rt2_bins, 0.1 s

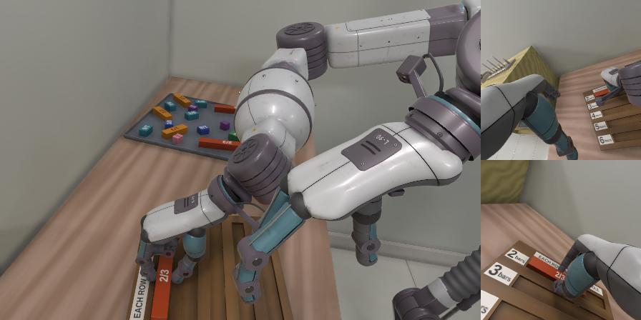R 800 46 41, 11 0 -99, 99 -9 11, 10, tips 22 37 153, 23 79 156, 9 54 85. L 650 233 262, 0 0 -100, -98 -18 0, 119, tips 22 14 152, 30 -130 154, 6 -130 154. Base. Camera 799 489 543, -19 -84 -51, -98 15 13

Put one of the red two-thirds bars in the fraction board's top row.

0 128 128 128 129 130 128 233 128 128 128 128 129 127 128 128 128 128 128 128 128 128 128 0 128 128 128 128 128 128 128 128 128 128 128 128
